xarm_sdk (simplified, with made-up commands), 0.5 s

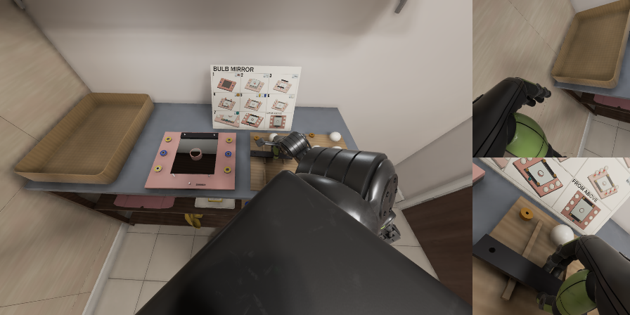R 255 -470 40, 0 0 -100, 63 -77 0, 27, tips 16 26 124, 24 68 126, 7 68 125, -10 41 57, -21 41 52. L 441 273 450, 0 0 -100, -100 0 0, 96, tips 15 12 123, 21 -106 124, 4 -106 125, -13 -107 122, -28 -104 102. Base. Head -44 55. Camera 72 -50 619, 41 -40 -82, -69 -72 0
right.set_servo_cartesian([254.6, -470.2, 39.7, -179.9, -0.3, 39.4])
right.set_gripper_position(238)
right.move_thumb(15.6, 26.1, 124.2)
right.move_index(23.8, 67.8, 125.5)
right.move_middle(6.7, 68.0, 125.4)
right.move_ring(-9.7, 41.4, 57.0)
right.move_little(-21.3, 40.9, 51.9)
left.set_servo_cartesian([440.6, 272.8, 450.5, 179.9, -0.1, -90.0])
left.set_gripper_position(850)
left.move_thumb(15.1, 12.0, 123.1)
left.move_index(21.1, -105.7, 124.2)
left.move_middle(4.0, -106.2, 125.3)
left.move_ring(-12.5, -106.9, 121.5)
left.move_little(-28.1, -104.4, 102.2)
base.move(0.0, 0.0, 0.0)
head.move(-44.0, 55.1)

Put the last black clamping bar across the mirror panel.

right.set_servo_cartesian([326.9, -407.2, 76.5, -180.0, -0.3, 40.9])
right.set_gripper_position(110)
right.move_thumb(16.3, 44.2, 119.0)
right.move_index(22.6, 58.3, 123.2)
right.move_middle(6.2, 58.4, 122.3)
right.move_ring(-10.6, 42.1, 56.5)
right.move_little(-21.3, 41.7, 51.3)
left.set_servo_cartesian([441.0, 273.4, 450.2, 179.9, 0.0, -90.0])
head.move(-43.8, 55.0)
